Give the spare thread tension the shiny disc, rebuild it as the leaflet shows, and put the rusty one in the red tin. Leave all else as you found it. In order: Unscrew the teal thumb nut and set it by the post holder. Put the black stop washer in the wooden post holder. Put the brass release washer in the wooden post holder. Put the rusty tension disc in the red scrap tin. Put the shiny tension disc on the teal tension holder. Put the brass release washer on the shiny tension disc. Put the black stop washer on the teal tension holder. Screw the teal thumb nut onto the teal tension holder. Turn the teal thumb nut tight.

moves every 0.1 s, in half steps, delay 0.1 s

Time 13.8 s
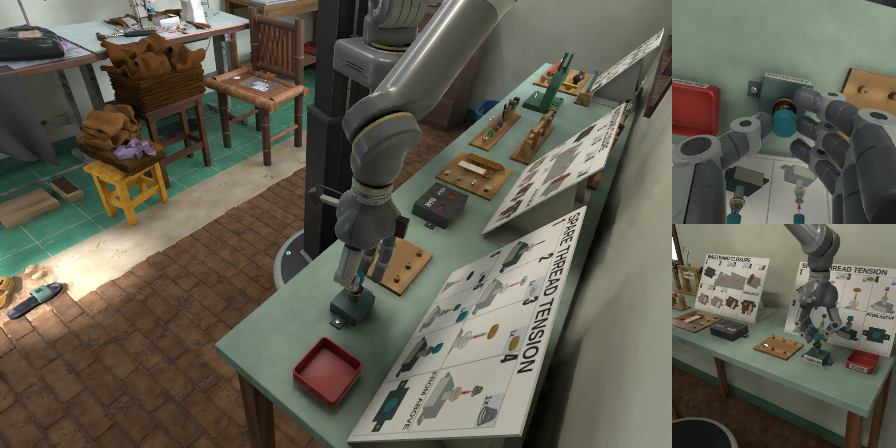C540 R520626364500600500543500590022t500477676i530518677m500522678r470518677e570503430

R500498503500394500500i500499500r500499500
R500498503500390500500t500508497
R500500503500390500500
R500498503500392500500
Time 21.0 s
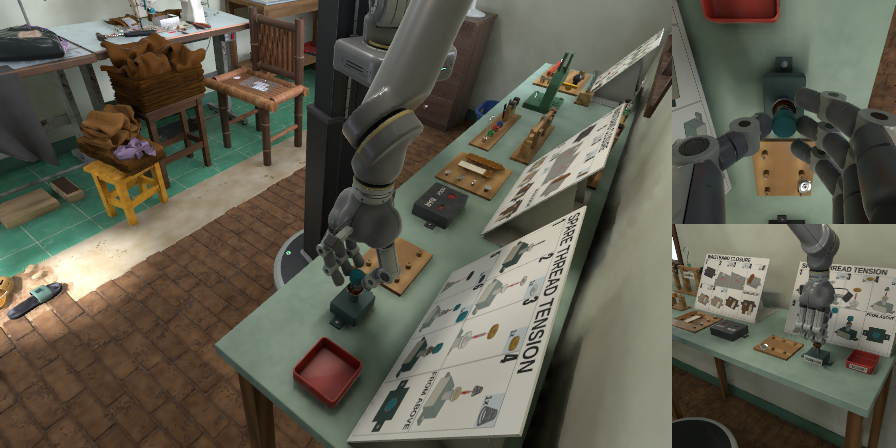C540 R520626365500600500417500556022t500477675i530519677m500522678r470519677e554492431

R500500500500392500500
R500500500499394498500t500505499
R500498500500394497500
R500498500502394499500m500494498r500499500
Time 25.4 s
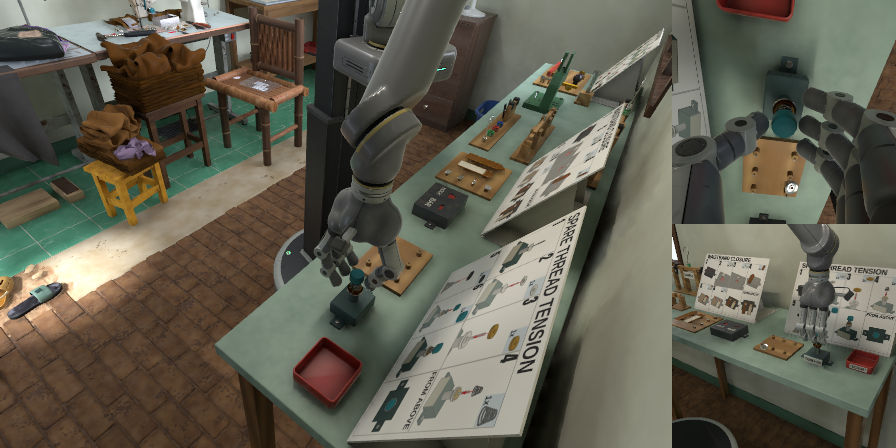C540 R520626365500600500421500561030t500472676i530526678m500526678r470526678e552491432

R500500500500606500500e540520498
R500500500500606500500
R500500500500606500500
R502500499500606500500
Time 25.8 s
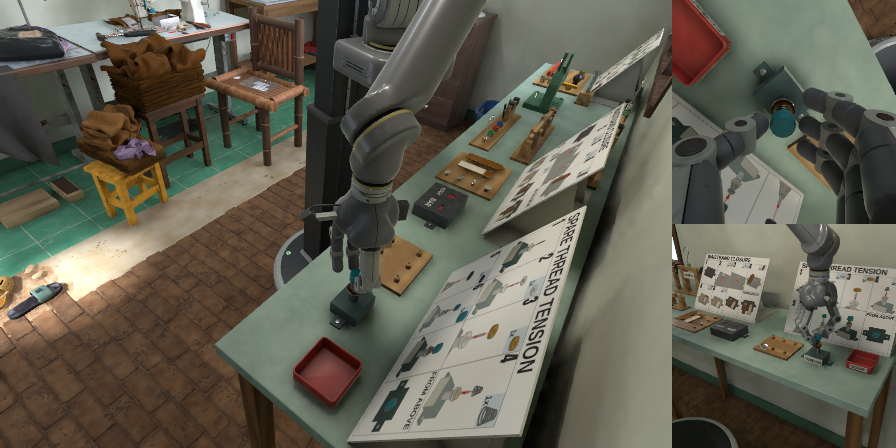C540 R520625365501600500491500600030t500472676i530526678m500526678r470526678e562496431

R500502500501600502500t500505500i500495500m500495500r500496500
R498502501501564502500i500494500
R500500500498524501500t500506500m500494500r500496500
Rt500500499i500496500m500499500r500496500
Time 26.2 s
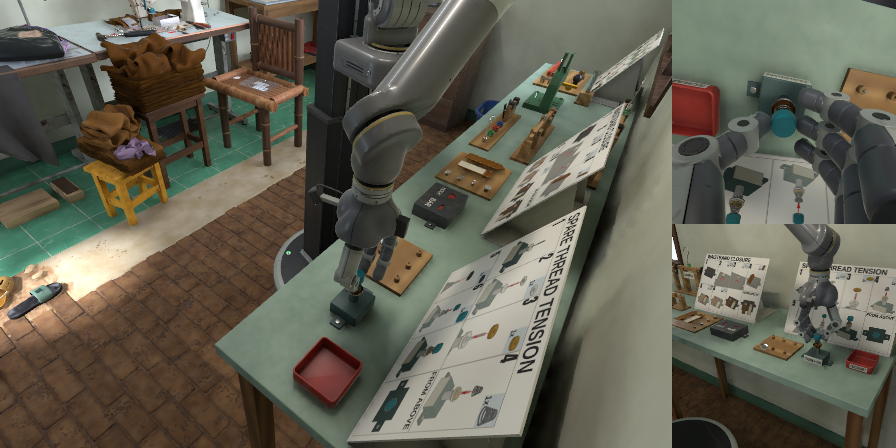C540 R520626364500600500549500587024t500475676i530522678m500523678r470523678e570502430

Rt500503499i500499499m500498499r500500499
Rt500506498i500498499m500497499r500499500
Rt500509497i500498498m500495498r500499499
R500500500500492500500i500498499
R501500502500454500500r500498499
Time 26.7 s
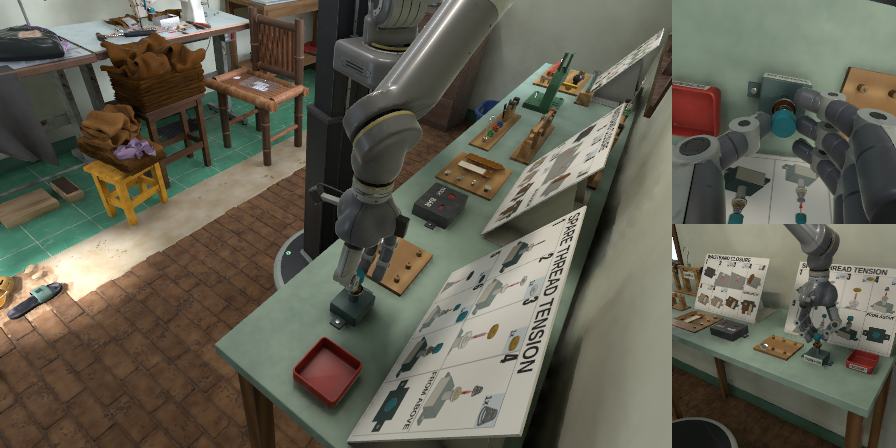C540 R520626364500600500549500587023t500476676i530519677m500522678r470521677e571502430

R500498503500412500500i500499500e460468502
R500498503500394500500m500494499r500499500
R500498503500392500500
R500498503500392500500
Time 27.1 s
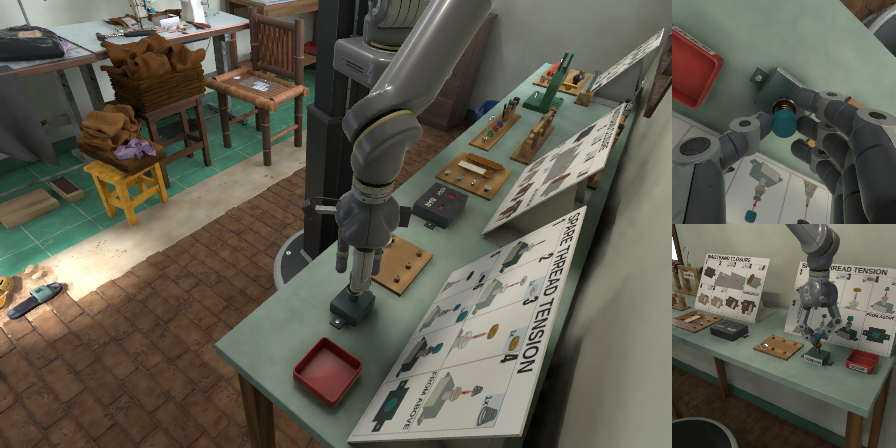C540 R520626364500600500496500600023t500476676i530517677m500522678r470519677e564497431

R498498501500392500500m500494498
R498498501500392500500
R500498500500392500500
R500498500500392500500
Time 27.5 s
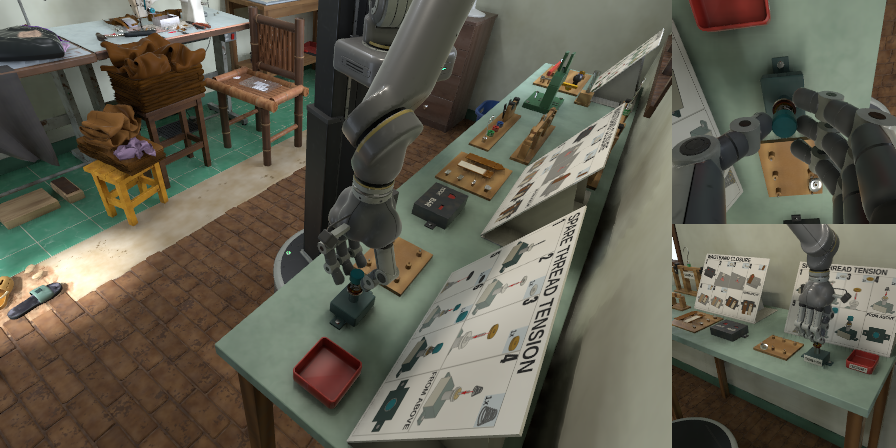C540 R520626365500600500423500564023t500476676i530517677m500522678r470519677e554492432

R500498500500392500500e447484506
R500498500500394500500
R498498501500394500500
R500498500502392499500
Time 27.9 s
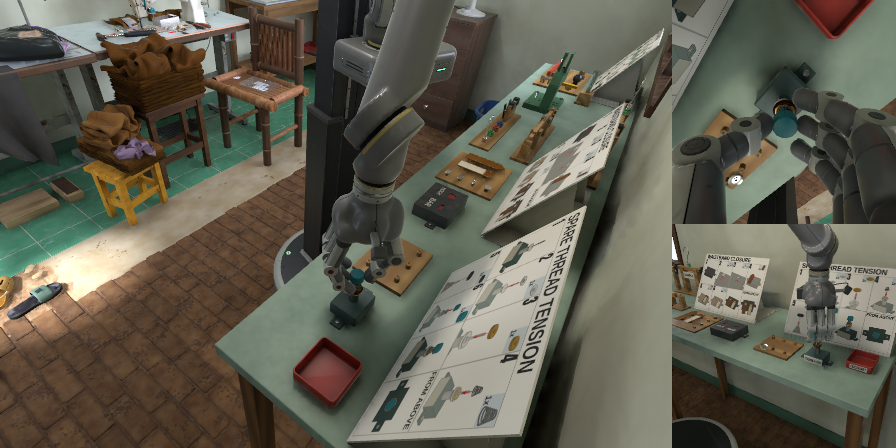C540 R520626365499600500401499486023t500477675i530517677m500523678r470519677e544489433

R499500498502394499500
R500500500500394497500
R500498500499392498500
R502498499500392500500
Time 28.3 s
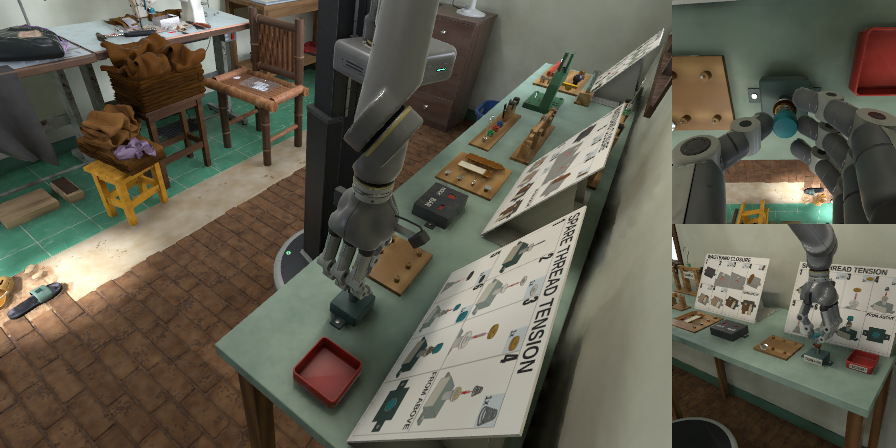C540 R520626365500600500443500418023t500477675i530517677m500523678r470519677e534487434

R502498499500394500500
R502500499502394499500
R502498499502394499500
R503498500500394500500
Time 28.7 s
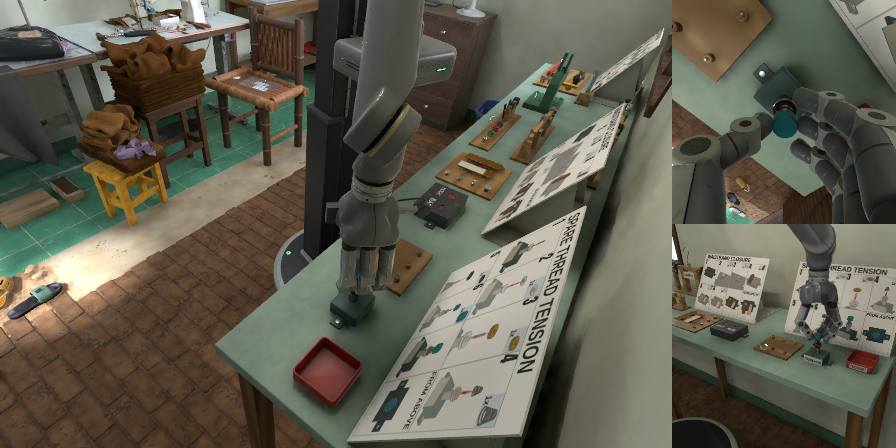C540 R520626365500600500523500403023t500477675i530517677m500523678r470519677e525487435

R503500500500392500500
R503500500500392500500
R503500500502392499500
R504498502502394499500
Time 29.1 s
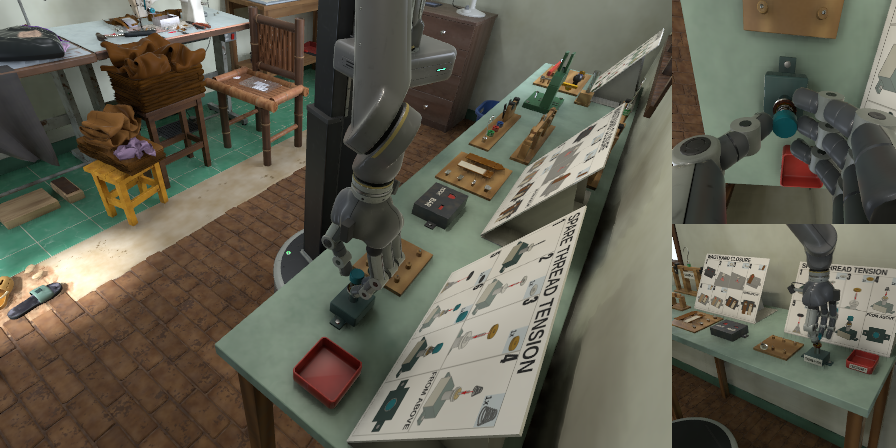C540 R519626364500600499587500451023t500477675i530517677m500523678r470519677e517488437

R504498502500394500500
R503500503500392500500
R503500503500400500500t500505499m500495498e464514504
R503500503500438500500t500502500m500498500
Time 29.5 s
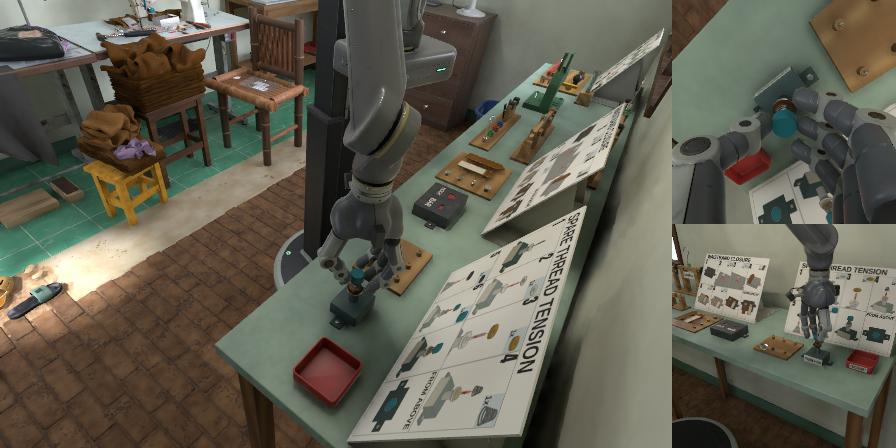C540 R520625364500600500595500532023t500477675i530517677m500523678r470519677e509491438

R503500503500484500500t500499500i500501500m500501500r500501500
R503500503501542502500t500498500i500503500m500502500r500503500
R501500502502588499500t500497499i500504500m500504500r500504500
R501500502500606500500
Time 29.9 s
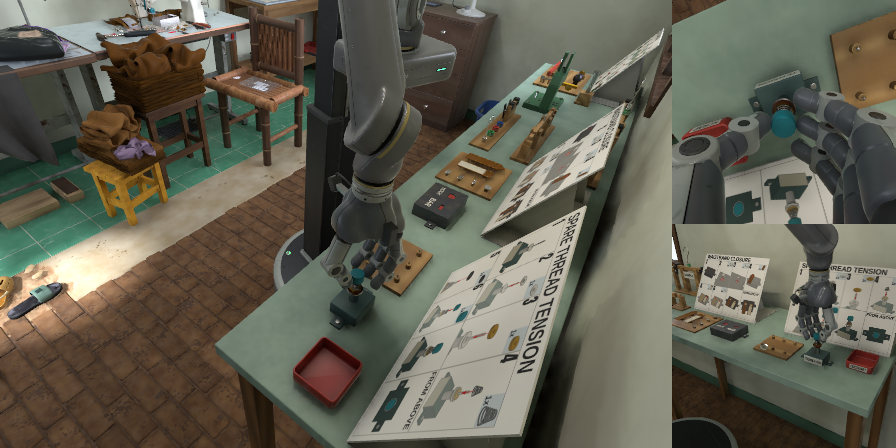C540 R520625365500600500589500545026t500475676i530518677m500523678r470520677e508491438

R498500501500608500500
R500498500500608500500i500503500
R500498500500608500500i500504501r500502501
R500500500500606500500i500504501m500499499
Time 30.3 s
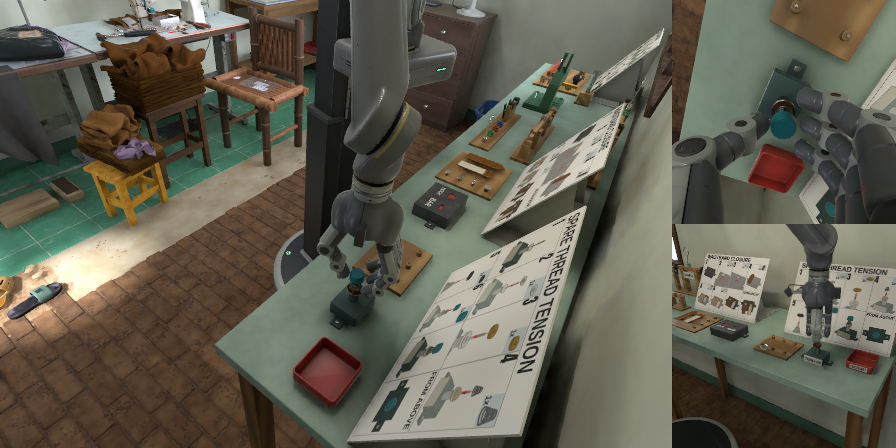C540 R520625365500600500593500465031t500473675i530521677m500527679r470523677e515489437

R500500500500606500500i500503501r500503501
R500500500500608500500t500499501
R500500500500608500500e533496496
R500500500500606500500
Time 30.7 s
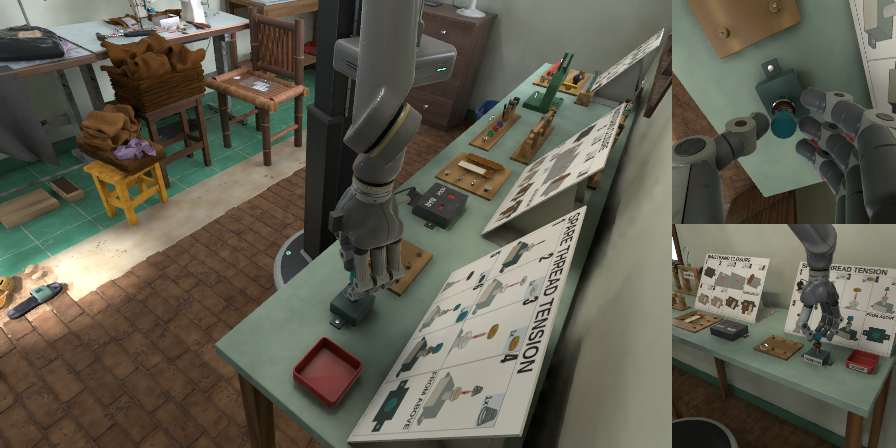C540 R520625364500600500546500411030t500473675i530525678m500526678r470525678e524487436

R498498501500606500500
R501500502500606500500i500501500
R501500502500606500500
R500500500500608500500
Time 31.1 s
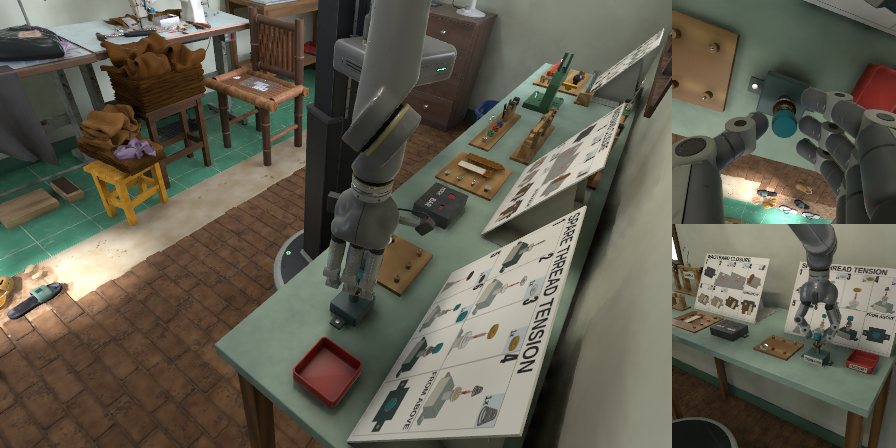C540 R520625365500600500456500410031t500472676i530525678m500526678r470526678e532487434

R500500500500608500500
R500500500500606500500
R500500500501606502500
R500500500501606502500
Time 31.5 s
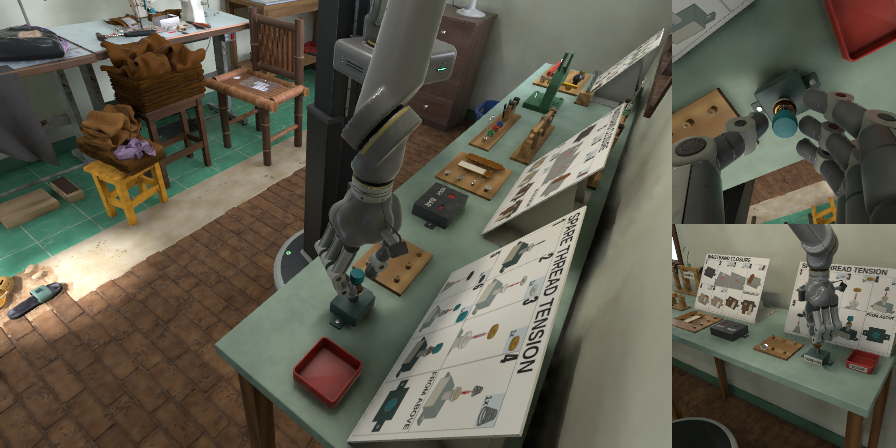C540 R520625365500600500404500472031t500472676i530526678m500526678r470526678e542488433

R500500500500606500500e539510496
R501500502498606501500
R500500500498606501500
R502500499500608500500
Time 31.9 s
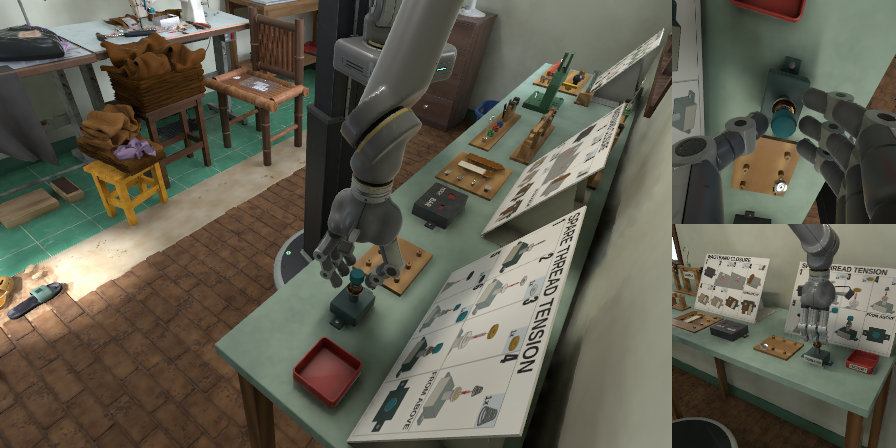C540 R520625365500600500415500552031t500472676i530526678m500526678r470526678e552491432

R500500500500608500500
R500500500500606500500
R501500502501606502500e540526498
R500500500501606502500
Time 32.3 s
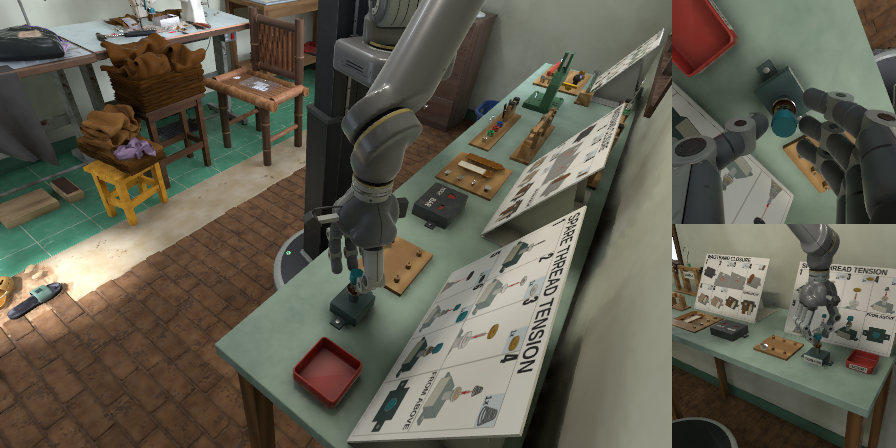C540 R520625365500600500481500598031t500472676i530526678m500526678r470526678e562496431

R500500500500600500500t500505499i500496500m500497500r500496500
R500500500500562500500m500496500
R500500500500522500500t500506500i500496500r500496500
Rt500499500i500496500m500496500r500496500
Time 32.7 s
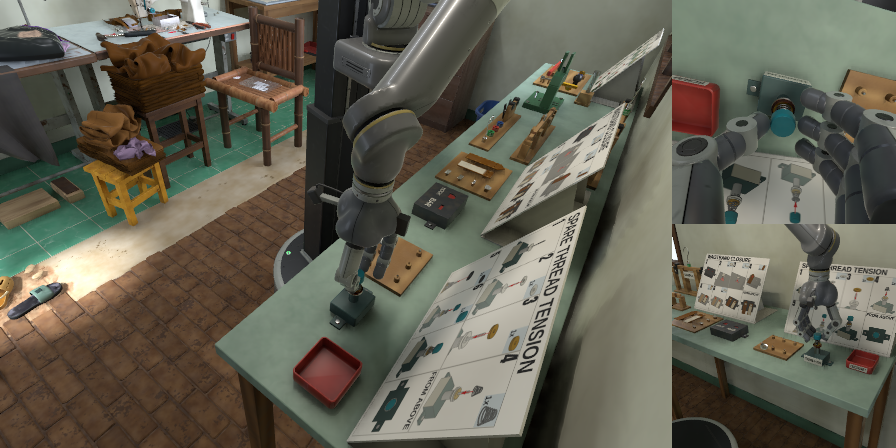C540 R520625365500600500547500588027t500474676i530524678m500524678r470523678e569501430

R498500501500500500500t500501500i500499500m500499500r500500501
Rt500503499r500500499
Rt500507498i500499499m500499499r500499499
R498500501500492500500t500509497i500498499m500497499r500497499
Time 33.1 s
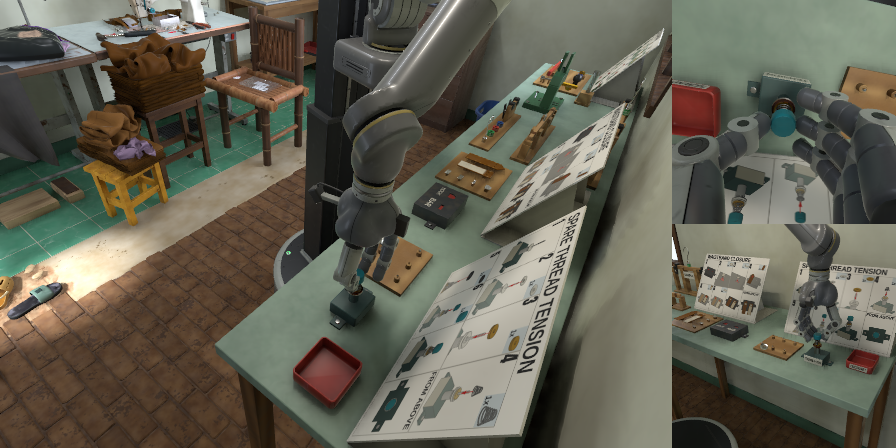C540 R520625364500600500549500587024t500475676i530521678m500522678r470521678e569502430

R500500503500454500500
R500500503500412500500i500498500m500496499
R500500503500394500500
R500500503500390500500r500499500
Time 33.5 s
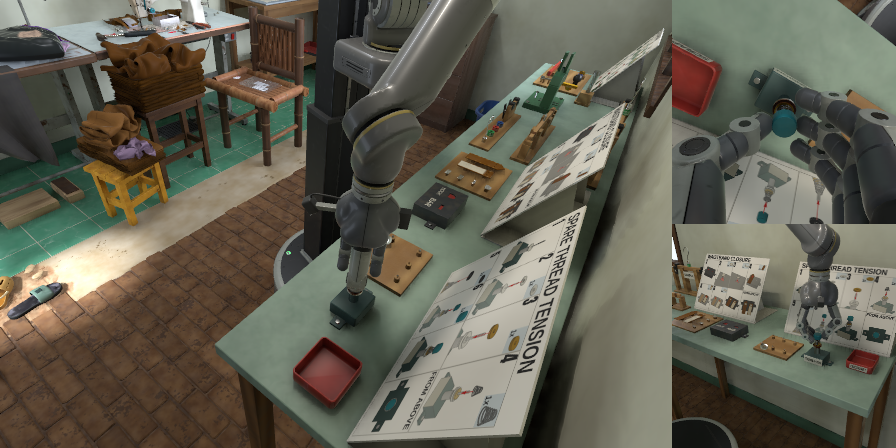C540 R520625364500600500507500600023t500477675i530519677m500522678r470519677e566499431

R500498503500390500500m500495499
R498500501500390500500
R498500501500390500500
R498498501500392500500
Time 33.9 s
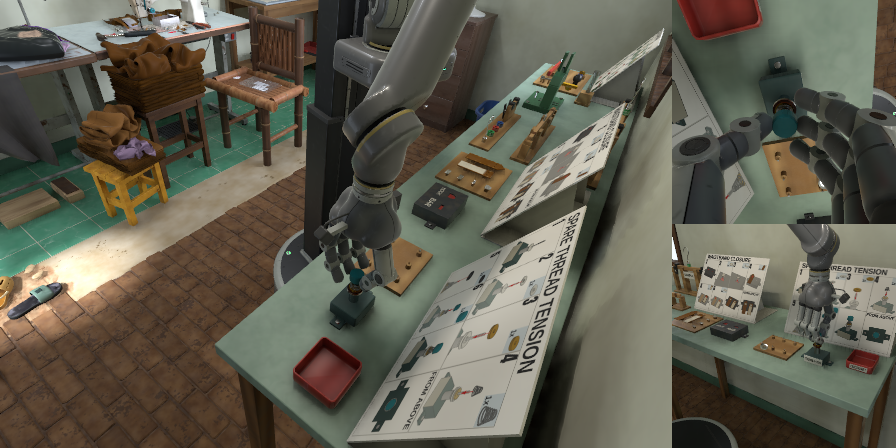C540 R520625364500600500430500572022t500477675i530518677m500522678r470518677e556493431

R498500501500392500500e447480506
R498500501500392500500
R498498501500392500500
R500500500500392500500
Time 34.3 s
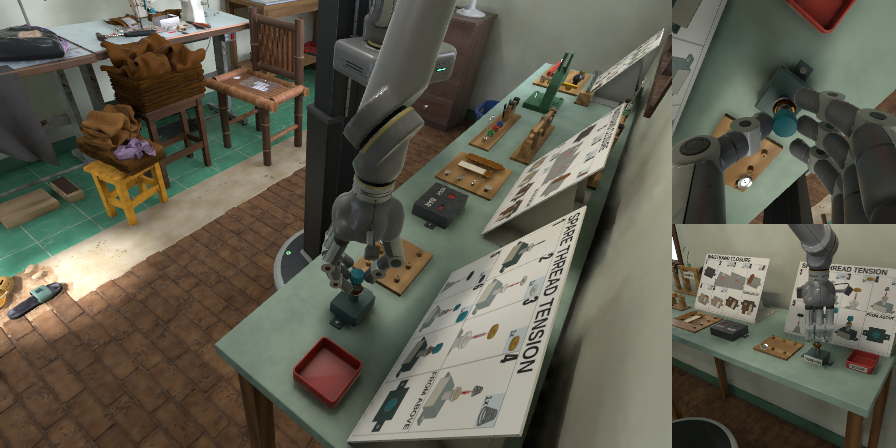C540 R520625365499600500400499496022t500477675i530518677m500523678r470518677e546489433

R499500498502394499500
R499500498502394499500
R500500500500392497500t500506499m500494498
R500500500499392498500
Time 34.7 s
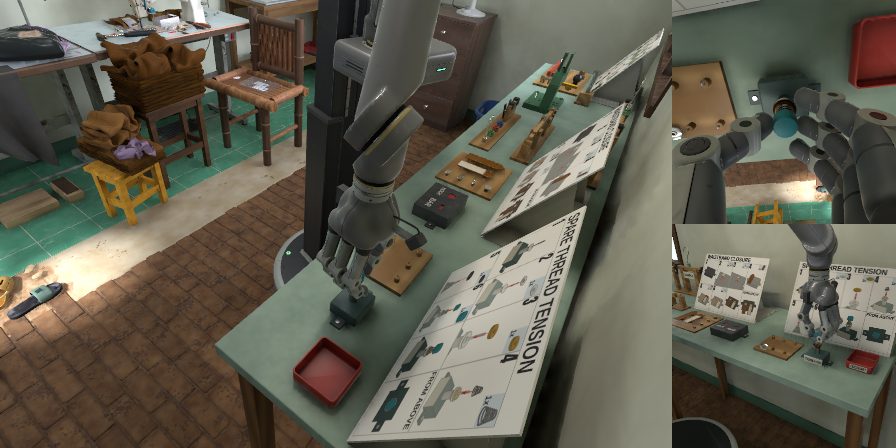C540 R520625365499600500436500423022t500478675i530518677m500523678r470518677e537488434

R500500500500394500500i500499500m500493498
R502500499500394500500r500499500
R502500499502392499500m500492498
R502500499502392499500
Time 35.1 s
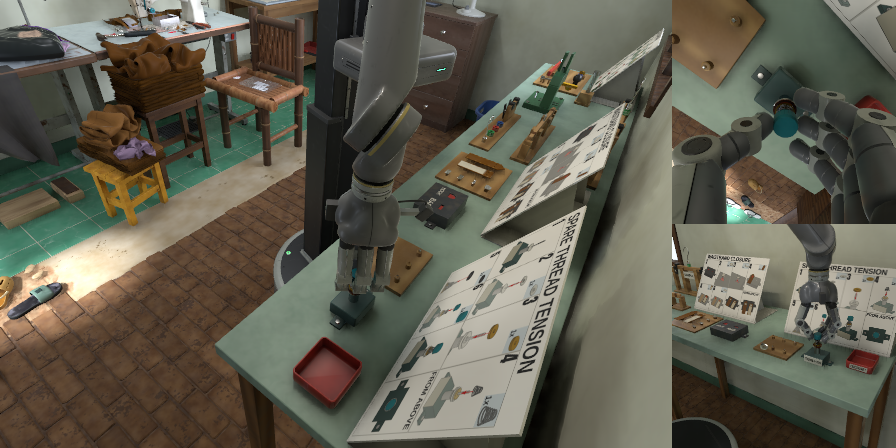C540 R520625365500600500514500401022t500478676i530518677m500523678r470517677e527487435

R502500499500394500500
R503500500500392500500
R503500500500392500500
R503500500500392500500
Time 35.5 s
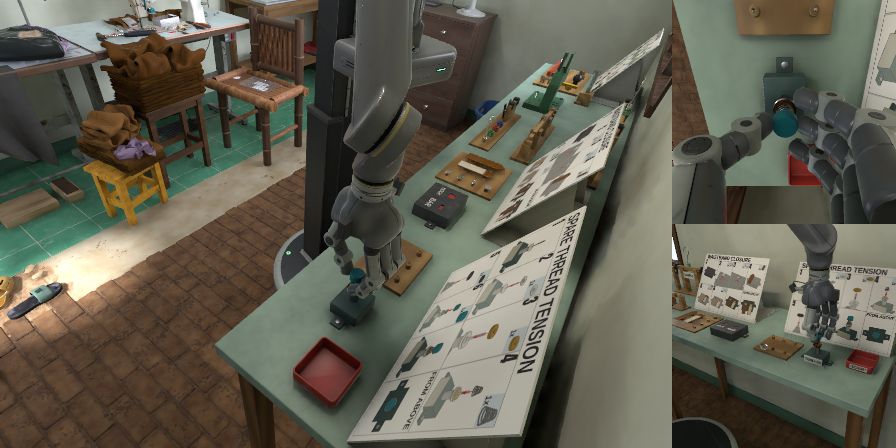C540 R520625364500600500583500444022t500477676i530517677m500523678r470517677e519488437

R503500503502394499500
R503500503502394499500e457514505
R501502502500392500500
R503502503500400500500
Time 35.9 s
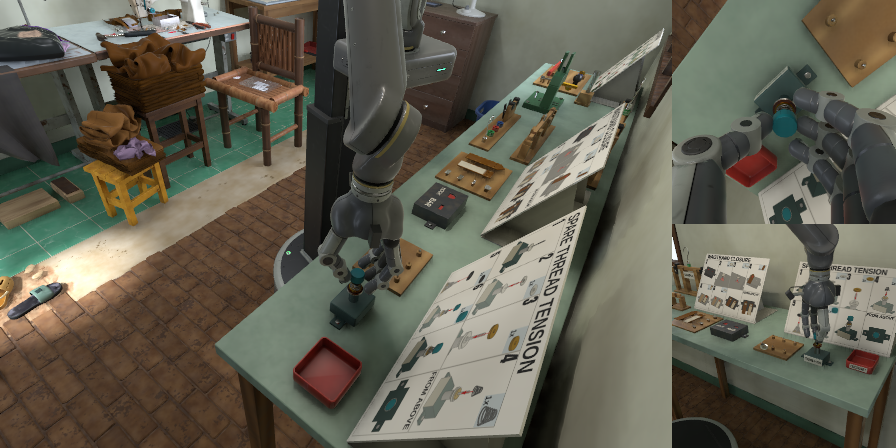C540 R520625364500600500597500523022t500477676i530517677m500523678r470517677e510490438

R503500503500440500500
R503500503500480500500
hold
hold
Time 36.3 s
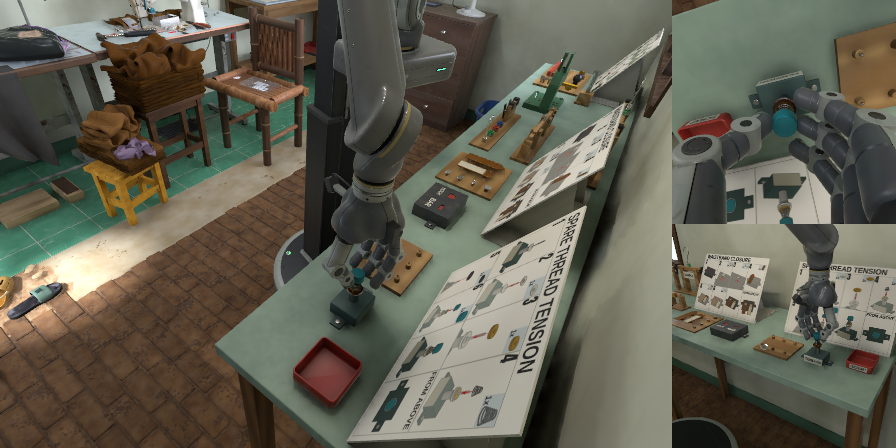C540 R520625364500600499581501559022t500477676i530517677m500522678r470517677e506492439

R500496503
R500488503
R501484504
R501484504
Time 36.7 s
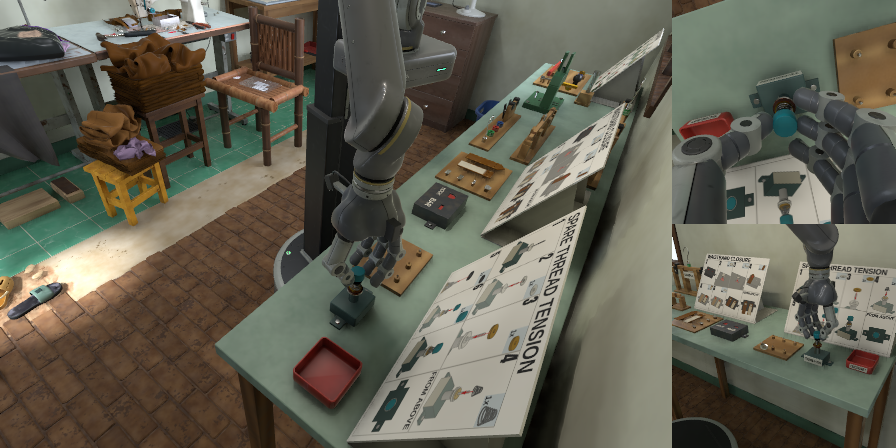C540 R520623364500600500581500558022t500477676i530517677m500523678r470517677e506491439

R505490512
R508500525
R512510539
R516518550
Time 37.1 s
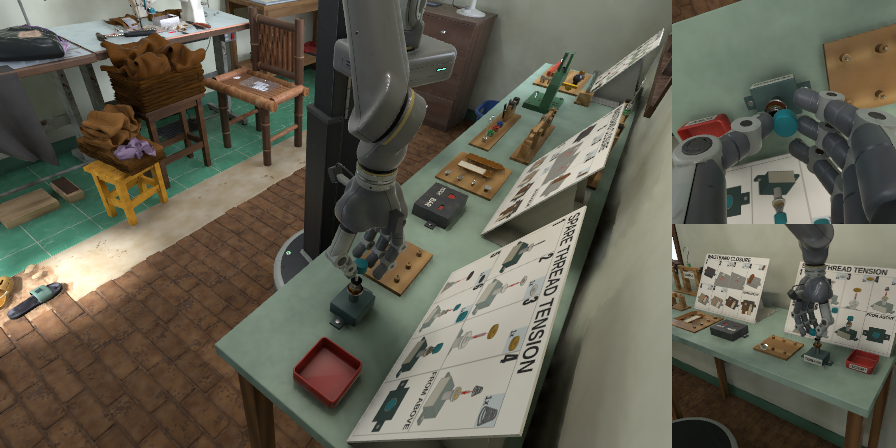C540 R521622368500600500582500558022t500477676i530517677m500523678r470517677e507488441

R519528560502498499500
R521536566
R520538564
R521538558
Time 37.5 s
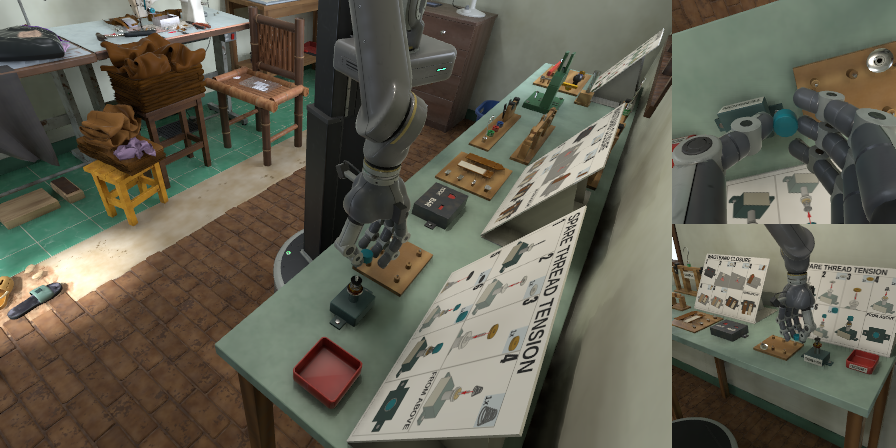C540 R526629382500600500581500558022t500478676i530517677m500523678r470517677e508485443

R516536547
R510532533500498500500
R507524520
R503518510
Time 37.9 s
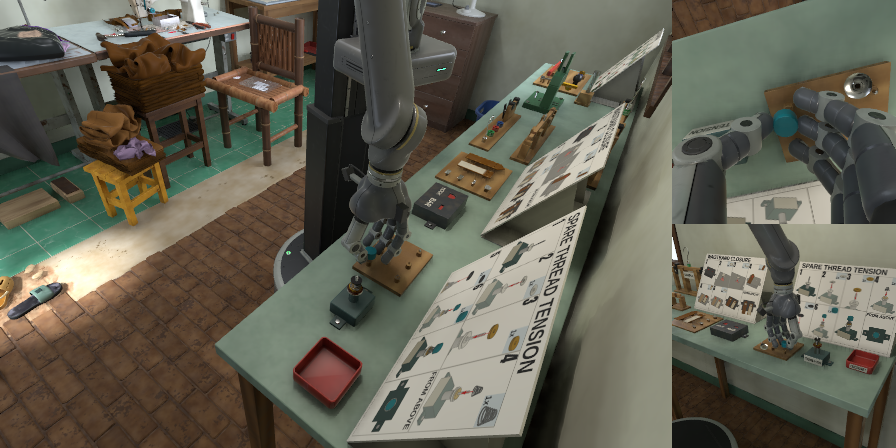C540 R529637391500600500581500559022t500478676i530517677m500523678r470517677e510485442

R501510504
hold
hold
R500500497
R500502497
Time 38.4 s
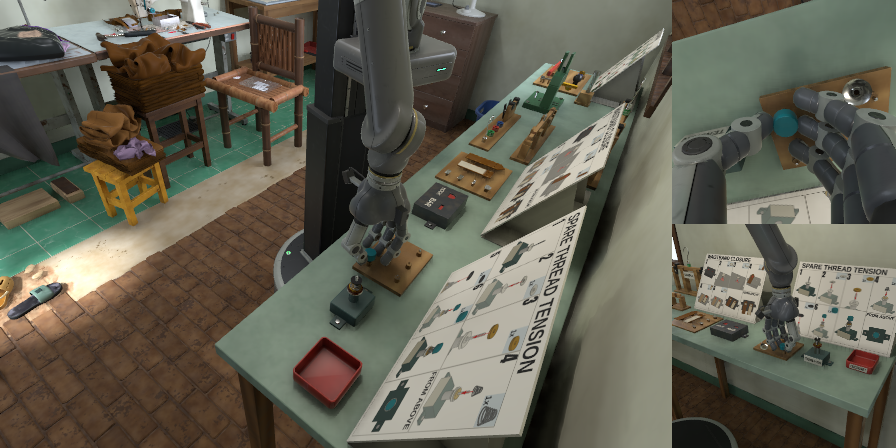C540 R529639392500600500581500559022t500478676i530517677m500523678r470517677e510486441

R502506499
R500508500
R500510500
R500508500t500505498i500499500m500494498r500499500
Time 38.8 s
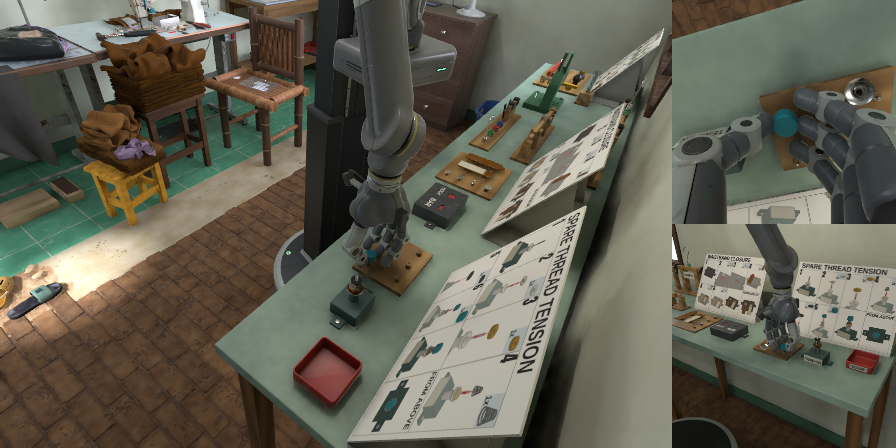C540 R529640391500600500581500559022t500478676i530517677m500523678r470517677e510487440

R500506500t500502500m500498500
Rt500499500i500501500m500501500r500501500
Rt500497500i500503500m500502500r500503500
Rt500496500i500505500m500503500r500505500
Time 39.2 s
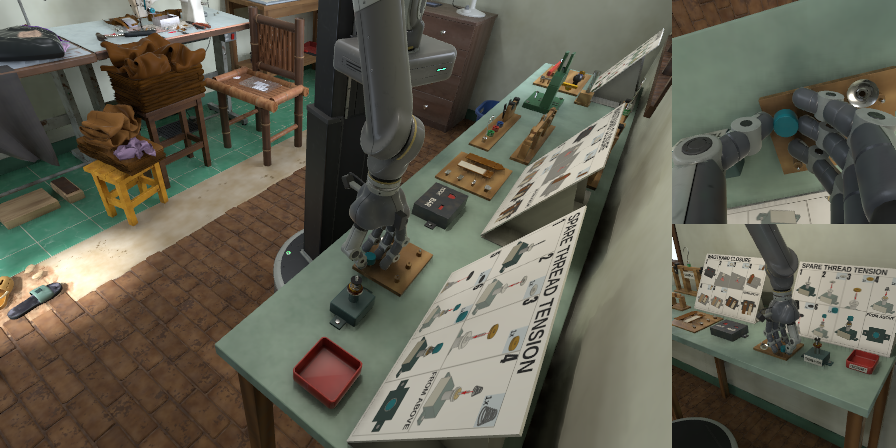C540 R529641391500600500581500559024t500477676i530517677m500524679r470516677e511488440

Rt500495500i500505500m500504500r500505500
Rt500495500i500507501r500507501
Ri500506501m500501500r500506501
Rr500505501
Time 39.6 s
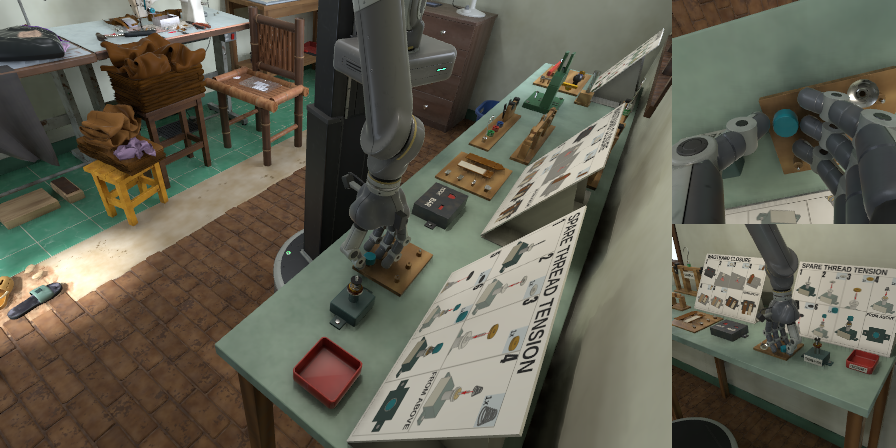C540 R529641391500600500581500559032t500472676i530523677m500528679r470522677e511488440

Rm500499499
hold
Ri500501500r500501500
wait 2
R500486500
R500472500
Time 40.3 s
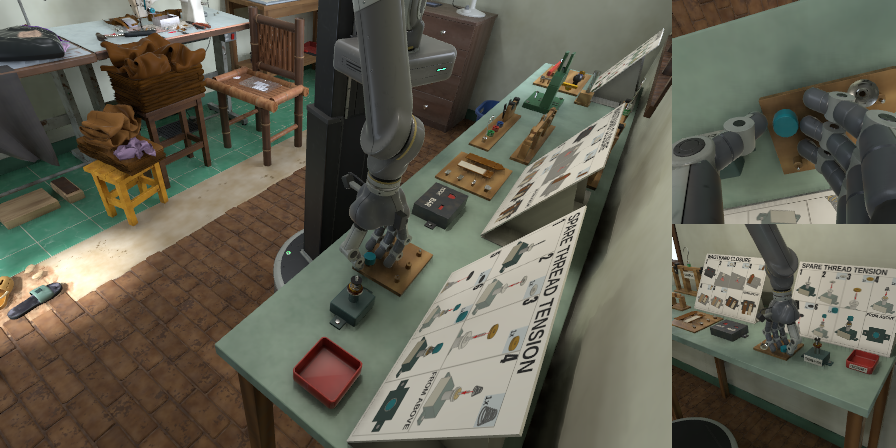C540 R529641391500600500581500559033t500470676i530527678m500527678r470527678e511488440

R500460497
R499452493
R496444485
R492440481
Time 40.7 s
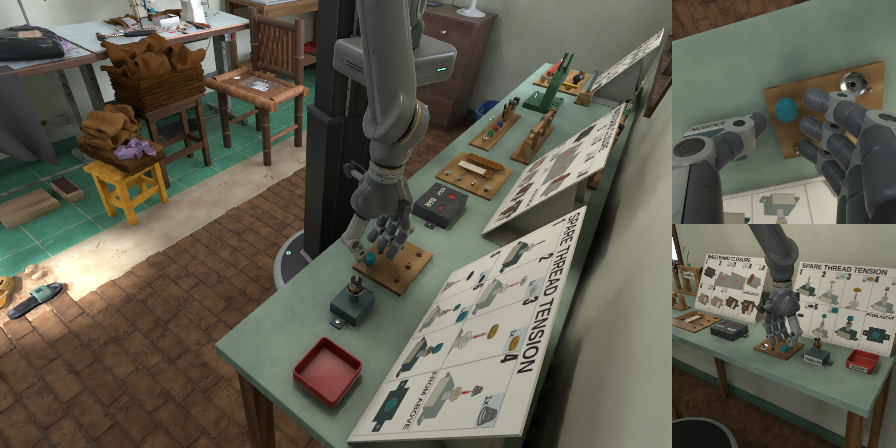C540 R529633391500600500581500559033t500470676i530527678m500527678r470527678e510482444

R492444478
R493454477
R493470477
R494484481
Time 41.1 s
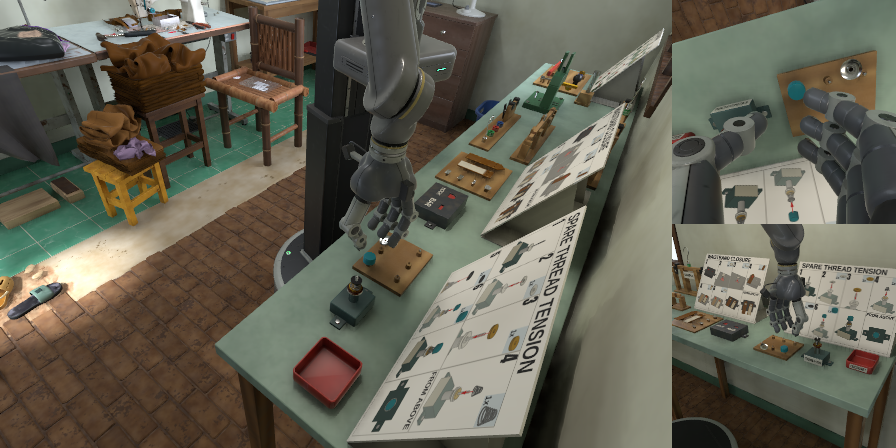C540 R527621386500600500581500559033t500470676i530527678m500527678r470527678e509477449

R497494490
hold
R500500500
hold
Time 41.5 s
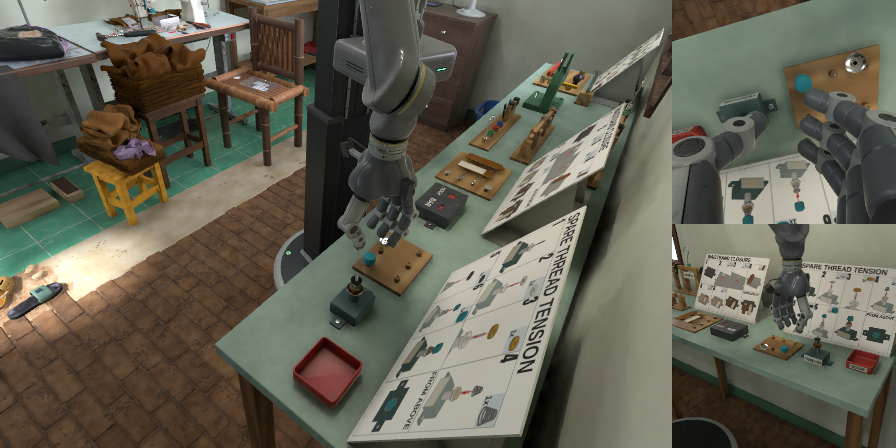C540 R527618383500600500581500559033t500470676i530527678m500527678r470527678e509478449

Ri500501500m500501500r500501500
Rt500491503i500513503m500509503r500514503
Rt500470507i500546504m500530506r500545504
Rt500450503i500577491m500544503r500576491
Rt500447497i500572482m500552497r500572482
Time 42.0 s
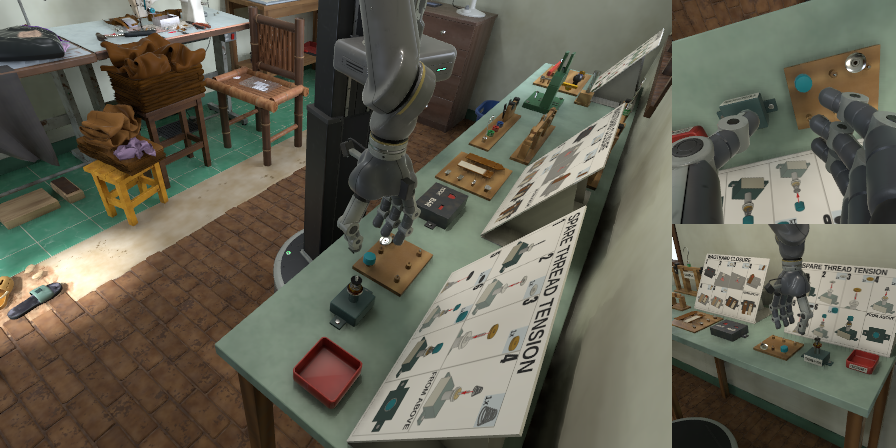C540 R526618383500600500581500559068t500454681i530556683m500546683r470556683e509478449

Rt500464494i500545481r500546481
Rt500481495i500519488m500520495r500520488
Rt500489496i500513491r500513490
Rt500494498i500509493r500510492
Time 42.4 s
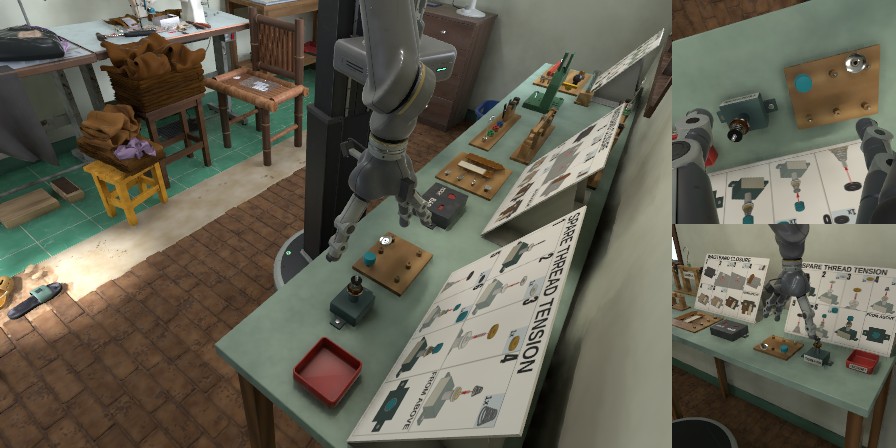C540 R526618383500600500581500559152t500412678i530615664m500589679r470616664e509478449

Rt500501499i500507494m500496500
R500494500t500511499m500488500
R499488498500502500500m500488500
R497490490497508500500t500510499m500489499
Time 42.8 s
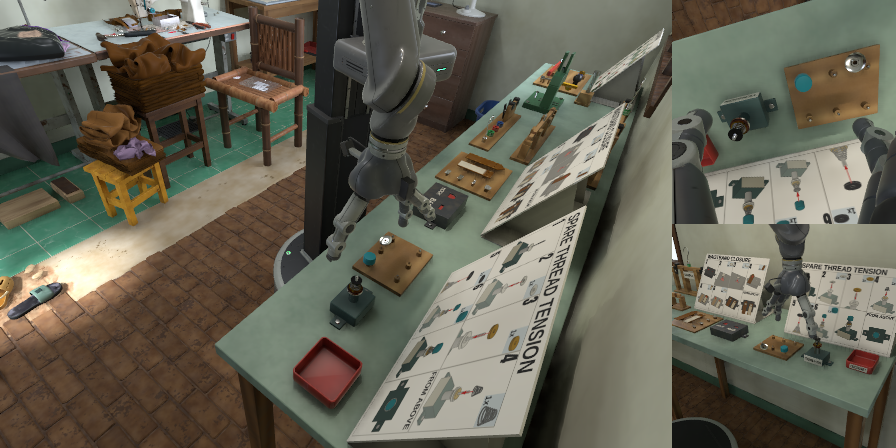C540 R526618383500600500581500559143t500415677i530620661m500581679r470624657e509477449

R494496481496514498500t500508500m500489500
R493502480495516497500t500508500m500488500
R493508480493518495500t500507500m500488500
R493508482493520495500t500507500m500488500
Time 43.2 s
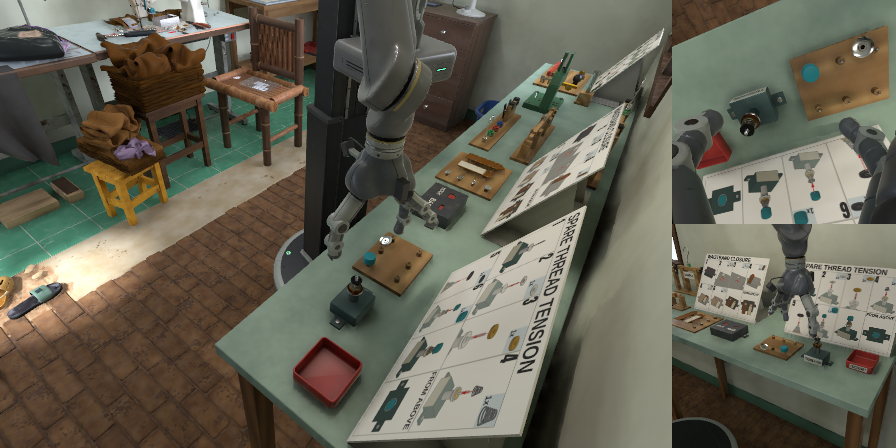C540 R525617379502600497587500550119t500425676i530620661m500567678r470624657e509477450

R494506484492520496500t500507500m500488500
R497506484492518496500t500508500m500488500
R497508487492518496500t500509500m500488500
R494508487492518496500t500509499m500488494
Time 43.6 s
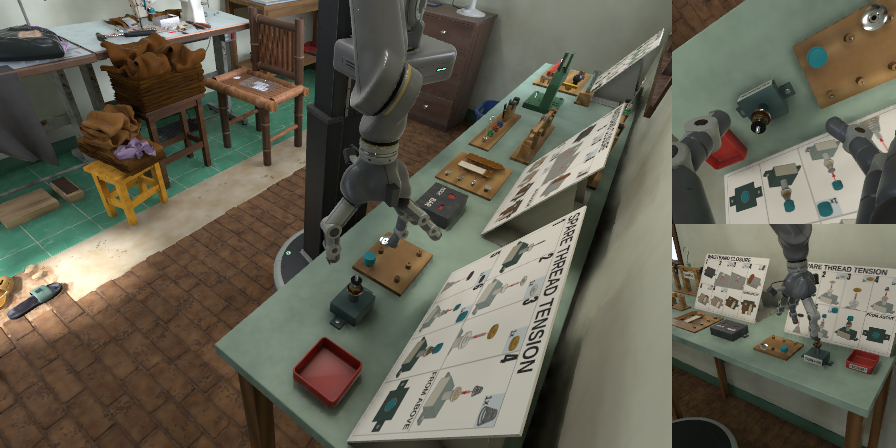C540 R524619376504599491593500537096t500433676i530620661m500553678r470624657e508478449

R496506485493518498500t500509500m500488489
R496508485493520498500t500510499m500487483
R497508487492520499500t500510500m500489488
R495508488492518499500t500510499m500490493
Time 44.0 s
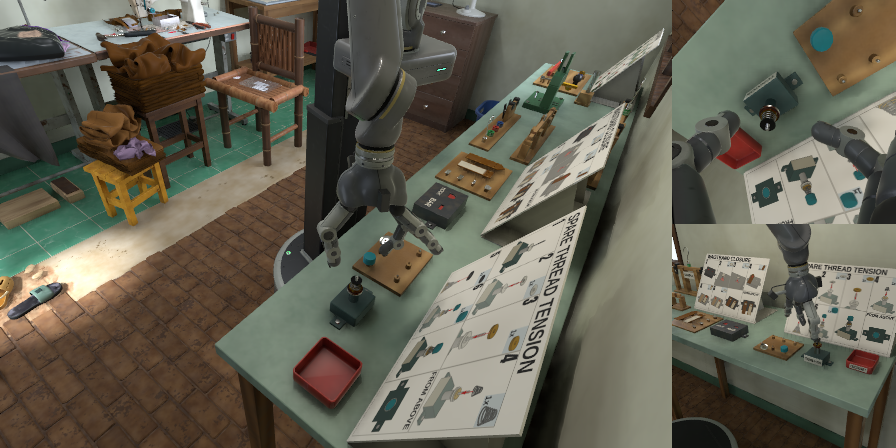C540 R523621373504599485597500524072t500442676i530620661m500538667r470624657e509479448

R495508488492518499500t500512492m500490498
R496510485492518499500t500512487m500494499
R496510483492518499500t500513484m500495500
R496510483492518499500t500512488m500497500
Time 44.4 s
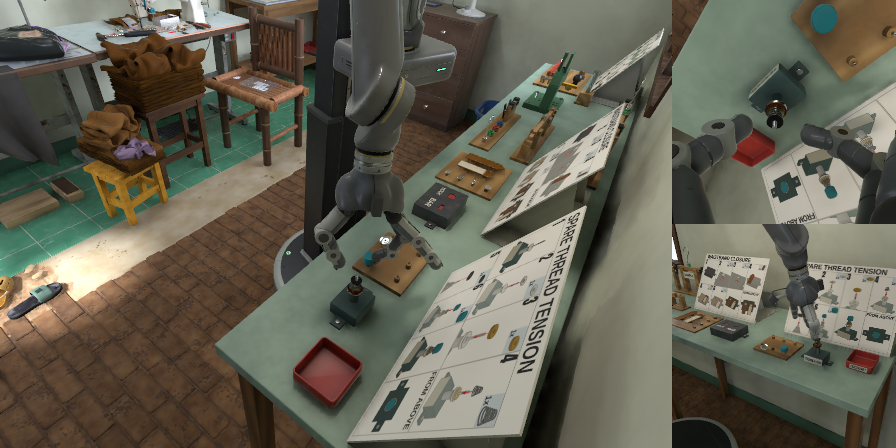C540 R522623369502598478600500508044t500459667i530620661m500526660r470624657e512479446

R496512485492518499500t500509494
R494516487493518501500t500506498
R497518487493516501500t500505500m500499500
R499518493t500505501
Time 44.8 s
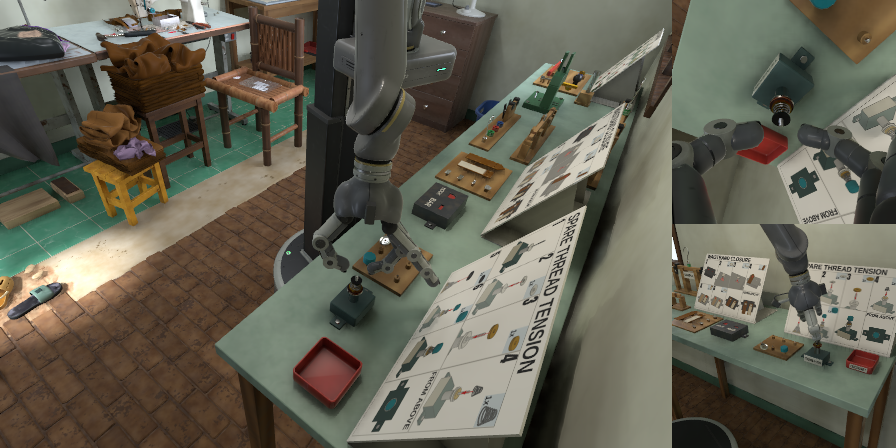C540 R521626365499596473600500494030t500469657i530620661m500523660r470624657e517480444

R499518498498502501500t500504500i500505496m500498499
R500514500t500504499i500502498m500496498r500496504
R500510500t500499500i500505496m500499500r500501500
Rt500501499i500503497m500498499r500498501
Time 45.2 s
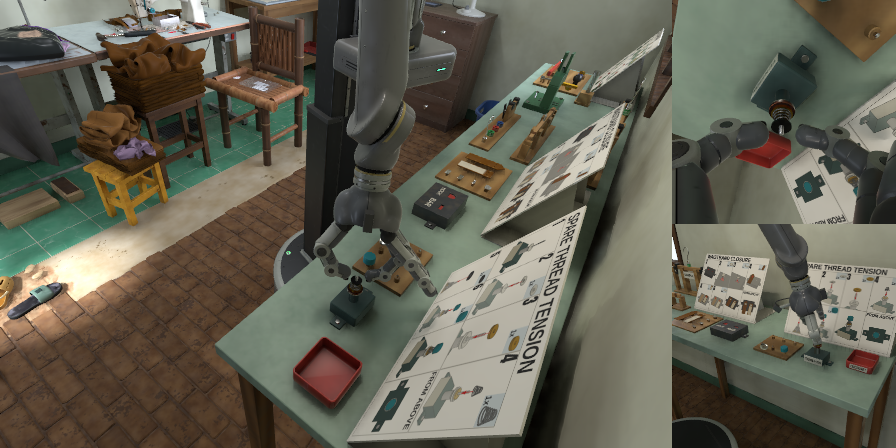C540 R521630365498596472600500491023t500474657i530620661m500520659r470623658e520482441

Rt500501501i500505496m500502501r500501498
Ri500505496r500503497
Ri500504496r500505496
Rt500504500i500501499m500496501
